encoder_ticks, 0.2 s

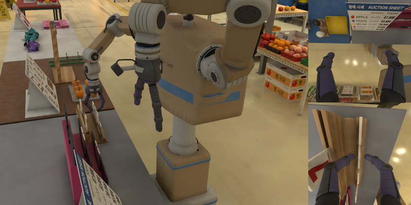R joints 82 75 -126 89 -46 -1 -73, 259 -546 85, 0 1 -100, -100 6 0, 24, tips 0 -20 146, 0 20 146. L joints 165 37 -141 109 -80 51 -130, 311 352 511, 0 0 -100, 0 -100 0, 126, tips 0 75 146, 0 -74 147. Torso joints 647. Base. Camera 579 1021 888, -35 -83 -44, -92 39 2
2981,2905,612,3057,1528,2038,1217,24,0,-20,146,0,20,146,3921,2464,444,3289,1136,2632,572,126,0,75,146,0,-74,147,647,0,0,2048

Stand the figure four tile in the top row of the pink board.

2981,2905,612,3059,1528,2036,1219,25,0,-21,146,0,21,146,3921,2464,444,3289,1136,2632,572,126,0,75,146,0,-74,147,647,0,0,2048
